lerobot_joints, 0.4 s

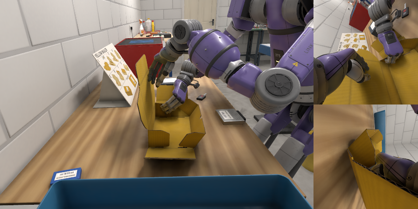R joints 35 41 -42 117 28 -41 -48, 472 -89 836, 71 -8 -70, 10 100 -2, 0, tips 14 40 123, 21 52 126, 2 50 124, -12 48 121. L joints 69 20 -44 107 50 -78 -38, 517 -27 983, 45 2 -89, -5 100 0, 12, tips 15 -33 125, 21 -61 126, 4 -60 126, -13 -61 121. Torso joints 456. Base. Camera 650 695 1210, -16 -90 -39, -98 19 -4
{"right_j1.pos": 35.2, "right_j2.pos": 40.8, "right_j3.pos": -41.9, "right_j4.pos": 116.5, "right_j5.pos": 28.5, "right_j6.pos": -40.9, "right_j7.pos": -48.3, "right_grip.pos": 0, "right_thumb_x.pos": 14.5, "right_thumb_y.pos": 40.0, "right_thumb_z.pos": 123.4, "right_index_x.pos": 20.5, "right_index_y.pos": 51.9, "right_index_z.pos": 125.7, "right_middle_x.pos": 1.8, "right_middle_y.pos": 49.8, "right_middle_z.pos": 124.2, "right_ring_x.pos": -12.0, "right_ring_y.pos": 48.5, "right_ring_z.pos": 120.6, "left_j1.pos": 68.7, "left_j2.pos": 19.5, "left_j3.pos": -43.9, "left_j4.pos": 106.9, "left_j5.pos": 50.0, "left_j6.pos": -77.5, "left_j7.pos": -38.0, "left_grip.pos": 13, "left_thumb_x.pos": 14.8, "left_thumb_y.pos": -33.4, "left_thumb_z.pos": 124.6, "left_index_x.pos": 21.3, "left_index_y.pos": -60.7, "left_index_z.pos": 125.8, "left_middle_x.pos": 3.6, "left_middle_y.pos": -60.4, "left_middle_z.pos": 125.9, "left_ring_x.pos": -12.8, "left_ring_y.pos": -60.8, "left_ring_z.pos": 121.4, "t1.pos": 456.0, "forward.pos": 0.0, "left.pos": 0.0, "turn_left.pos": 0.0}

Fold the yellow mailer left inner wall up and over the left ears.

{"right_j1.pos": 35.6, "right_j2.pos": 40.6, "right_j3.pos": -42.5, "right_j4.pos": 115.0, "right_j5.pos": 29.3, "right_j6.pos": -40.7, "right_j7.pos": -48.8, "right_grip.pos": 0, "right_thumb_x.pos": 21.4, "right_thumb_y.pos": 80.9, "right_thumb_z.pos": 97.5, "right_index_x.pos": 18.5, "right_index_y.pos": 24.7, "right_index_z.pos": 110.6, "right_middle_x.pos": 5.5, "right_middle_y.pos": 39.0, "right_middle_z.pos": 117.8, "right_ring_x.pos": -11.2, "right_ring_y.pos": 44.5, "right_ring_z.pos": 118.7, "left_j1.pos": 62.3, "left_j2.pos": 31.8, "left_j3.pos": -35.3, "left_j4.pos": 116.1, "left_j5.pos": 61.8, "left_j6.pos": -81.6, "left_j7.pos": -39.0, "left_grip.pos": 13, "left_thumb_x.pos": 14.8, "left_thumb_y.pos": -34.1, "left_thumb_z.pos": 124.2, "left_index_x.pos": 20.4, "left_index_y.pos": -60.5, "left_index_z.pos": 125.7, "left_middle_x.pos": 3.6, "left_middle_y.pos": -60.3, "left_middle_z.pos": 125.9, "left_ring_x.pos": -12.2, "left_ring_y.pos": -60.9, "left_ring_z.pos": 121.4, "t1.pos": 455.7, "forward.pos": 0.0, "left.pos": 0.0, "turn_left.pos": 0.0}
